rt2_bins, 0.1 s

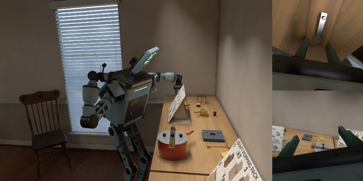R 255 -320 525, 81 58 -7, 57 -74 35, 110. L 22 830 68, 1 -1 -100, -61 -79 0, 47. Base. Camera 1296 -1366 838, -64 72 -27, 76 65 -5

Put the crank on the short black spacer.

0 128 128 128 128 128 128 0 128 129 124 128 128 127 147 128 128 128
